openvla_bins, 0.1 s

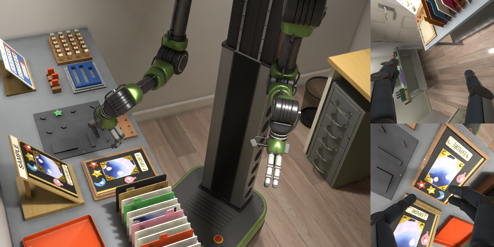R -293 64 1801, -8 73 68, 87 38 -31, 60, tips 0 -39 138, 12 38 138, -12 38 138. L 264 186 1532, -21 97 -11, 7 13 99, 126, tips 0 75 145, 12 -74 147, -12 -74 147. Base. Camera 1434, 8 -73 -68

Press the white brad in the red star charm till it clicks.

128 128 128 128 128 128 121 128 128 128 128 128 128 128 128 128 128 128 128 128 128 128 255 128 128 128 128 128 128 128 128 128 128 128 128
